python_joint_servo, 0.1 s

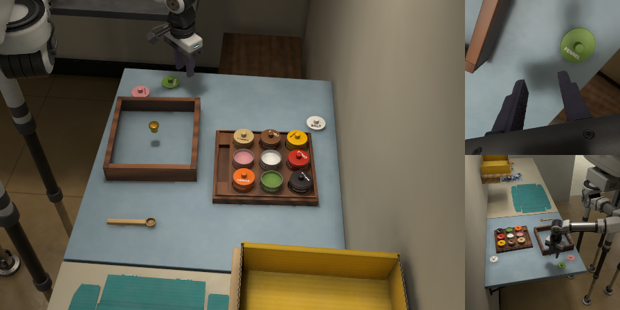R joints -91 101 96 125 84 78 111, 584 191 87, 1 -1 -100, -59 81 -1, 36. Torso joints 660. Base. Camera 573 -955 1026, 9 65 -75, 99 -11 2
arm.servo_j([-1.595, 1.764, 1.672, 2.186, 1.466, 1.369, 1.937])
arm.gripper.move(0.036)
torso.move(0.660)
base.move(0.000, 0.000, 0.000)

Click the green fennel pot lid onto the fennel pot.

arm.servo_j([-1.699, 1.741, 1.727, 2.216, 1.521, 1.341, 2.009])
